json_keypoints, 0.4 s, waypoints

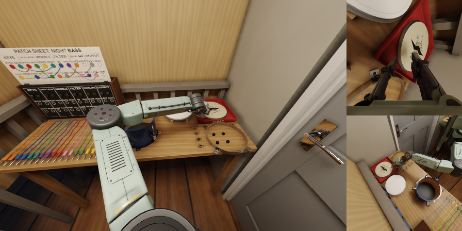R 752 -384 74, 45 -56 -69, 43 -55 72, 36. Head -16 39. Camera 238 -23 533, 75 -21 -63, -28 -96 0
{"arm": {"points": [697.4, -316.6, 157.5, 739.8, -368.6, 54.2, 763.7, -399.1, 94.4]}, "head": [-0.280, 0.680]}

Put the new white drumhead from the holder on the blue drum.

{"arm": {"points": [657.4, -268.2, 186.6, 721.5, -305.1, 88.9, 747.8, -324.8, 126.3]}, "head": [-0.275, 0.680]}
